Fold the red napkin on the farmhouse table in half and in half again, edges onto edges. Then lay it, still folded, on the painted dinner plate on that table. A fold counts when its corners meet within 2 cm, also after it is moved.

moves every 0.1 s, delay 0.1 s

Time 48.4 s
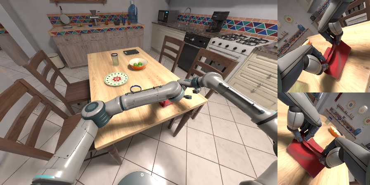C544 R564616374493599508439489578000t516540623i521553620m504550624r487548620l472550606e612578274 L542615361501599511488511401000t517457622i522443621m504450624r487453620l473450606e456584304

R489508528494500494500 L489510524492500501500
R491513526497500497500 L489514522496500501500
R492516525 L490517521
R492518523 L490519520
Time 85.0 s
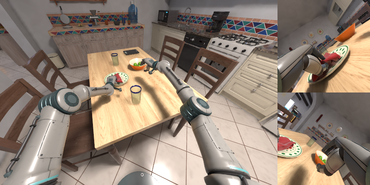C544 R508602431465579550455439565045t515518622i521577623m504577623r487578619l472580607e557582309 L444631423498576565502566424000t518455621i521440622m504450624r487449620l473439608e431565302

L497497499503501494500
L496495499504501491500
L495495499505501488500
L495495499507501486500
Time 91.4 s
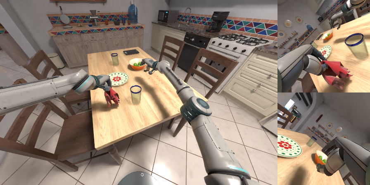C544 R508602431464579550455439565045t515518622i521577623m504577623r487578619l472580607e557582309 L453596352503598521488521403000t518455621i521440622m504450624r487449620l473439608e386544256

L503518497497500501500
L499522511
L498524519
L497524522
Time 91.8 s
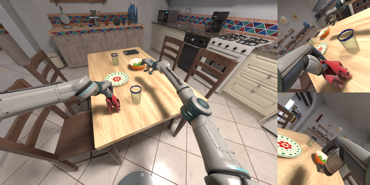C544 R508602431465579550455439565045t515518622i521577623m504577623r487578619l472580607e557582309 L454604351502598517488517402000t518455621i521440622m504450624r487449620l473439608e388545260

L496524523
L496524524
L496524524
L496524525
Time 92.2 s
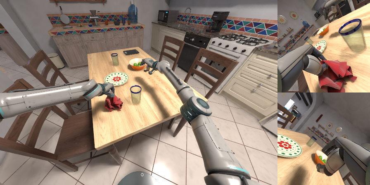C544 R508602431465579550455439565045t515518622i521577623m504577623r487578619l472580607e557582309 L453615362502599517488517402000t518455621i521440622m504450624r487449620l473439608e391547269

L496522525
L496520525501500499500
L496519526502500499500
L496518526503500500500
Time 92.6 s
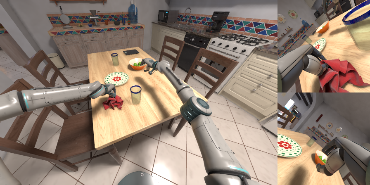C544 R508602431465579550455439565045t515518622i521577623m504577623r487578619l472580607e557582309 L451623371502598517488517402000t518455621i521440622m504450624r487449620l473439608e394550275

L496515526503499500500
L496511525
L496507525502500500500
L496503526
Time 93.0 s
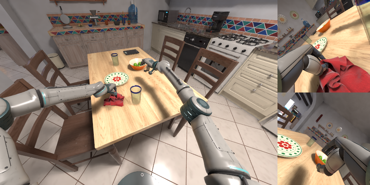C544 R508602431465579550455439565045t515518622i521577623m504577623r487578619l472580607e557582309 L449630384502598520488520403000t518455621i521440622m504450624r487449620l473439608e400555284

L495501525502500499500
L496500524503500499500
L497500520
L497500514
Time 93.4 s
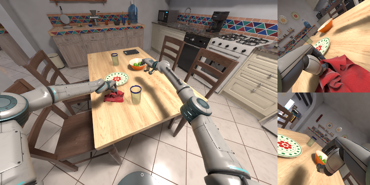C544 R508602431465579550455439565045t515518622i521577623m504577623r487578619l472580607e557582309 L448631393503597523488523403000t518455621i521440622m504450624r487449620l473439608e404557288

L498500507
L499500503
hold
hold
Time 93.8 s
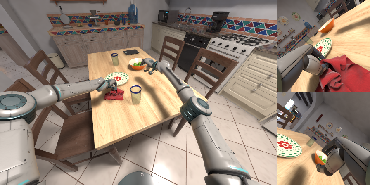C544 R508602431465579550455439565045t515518622i521577623m504577623r487578619l472580607e557582309 L447631398503597524488524404000t518455621i521440622m504450624r487449620l473439608e406558290

L500499504
L500498507t498494497i500502500m500503498r500498500
L501498507t497503499i500499500m500495499r500493500l500497500
L501499506t497510501i500499500m500491499r500490500
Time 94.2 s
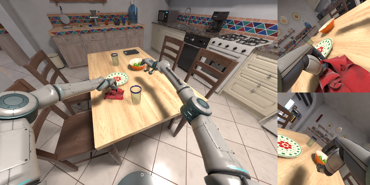C544 R508602431465579550455439565045t515518622i521577623m504577623r487578619l472580607e557582309 L447630400503597524488524404000t518455621i521439622m504450623r487448620l473439608e408558291

L500500505t497517502i500494501m500484500r500487500l500493500
L500499506t498512502i500497501m500489500r500492500l500497500
L500500508t499512501i500492501m500488500r500491500l500492500
L500500510t500505500i500497500m500495500r500495500l500496500
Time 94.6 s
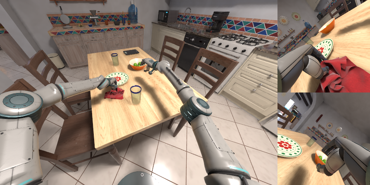C544 R508602431465579550455439565045t515518622i521577623m504577623r487578619l472580607e557582309 L447630402503597524488524404019t515469622i521435623m504436623r487435620l472434608e410559293

L500500511t500508500i500493500m500493500r500492500l500492500
L501501512t500503500i500497500m500497500r500496500l500496500
L501501513t500507500i500493500m500493500r500493500l500493499
L500502512t500504500i500496500m500496500r500496500l500496499
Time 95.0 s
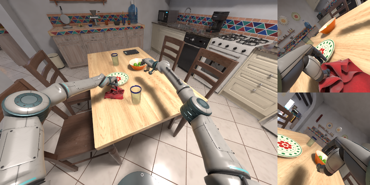C544 R508602431465579550455439565045t515518622i521577623m504577623r487578619l472580607e557582309 L447631407503597523488524404033t515476622i521429623m504428623r487428620l472426608e413563296

L500501512t500507500i500493500m500493500r500493500l500494499
L499502511t500504500i500496500m500496500r500496500l500497499
L500501509t500505500i500496500m500496500r500496500l500496499
L500501507
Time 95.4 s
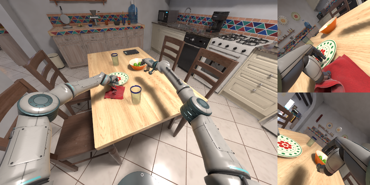C544 R508602431465579550455439565045t515518622i521577623m504577623r487578619l472580607e557582309 L447631412503597523488524404046t515483622i521422623m504421623r487421620l472420607e417567298

Ll501500500
hold
hold
L500496502l499500500
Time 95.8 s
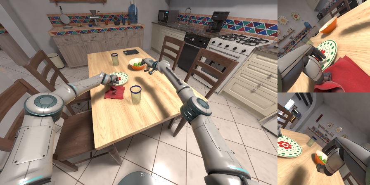C544 R508602431465579550455439565045t515518622i521577623m504577623r487578619l472580607e557582309 L447631413503597524488524404050t515485622i521421623m504420623r487420620l473419606e417567299

L502491504l499499500
L503484505
L503478504498500500500
L503476499496500501500
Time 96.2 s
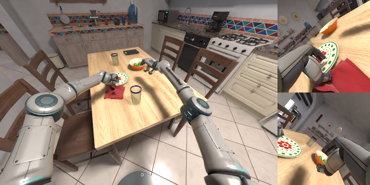C544 R508602431465579550455439565045t515518622i521577623m504577623r487578619l472580607e557582309 L448626415503597523488523404050t515485622i521421623m504420623r487420620l472418606e419566299

L502476492494500501500
L500483482494500501500
L497490474494500501500
L494496469494500501500
